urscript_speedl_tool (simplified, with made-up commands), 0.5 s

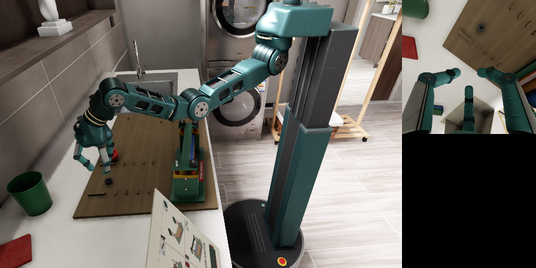R -313 488 561, -5 100 -5, 98 6 20, 38, tips 0 -28 152, 24 14 152, -24 14 152. Base. Camera 672, -1 56 83, 100 2 0

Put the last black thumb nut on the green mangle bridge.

speedl(in_tool([0.182, -0.028, 0.164, -0.09, 0.07, 0.24]), a=5)
rq_move(188)
set_thumb([0.000, 0.000, 0.000])
set_index([0.000, 0.000, 0.000])
set_middle([0.000, 0.000, 0.000])
set_base([0.000, 0.000, 0.000])
